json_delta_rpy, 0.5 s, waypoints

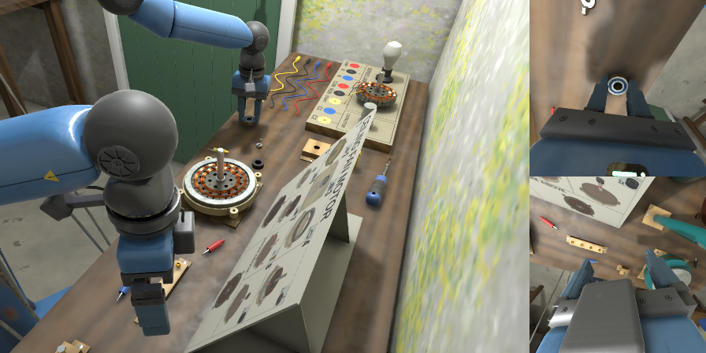R 339 -258 982, 0 0 -100, 0 -100 0, 94. L 519 375 825, 0 0 -100, -94 33 0, 34. Base. Camera 402 -531 1395, 15 74 -65, 99 -13 8

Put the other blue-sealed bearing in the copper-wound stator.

{"right": {"position": {"x": -0.4, "y": -0.3, "z": 0.0}}, "left": {"position": {"x": -25.4, "y": -81.7, "z": 77.1}, "grip": 0.00}, "base": {"forward": 0.0, "left": 0.1, "turn_left": 0.0}}
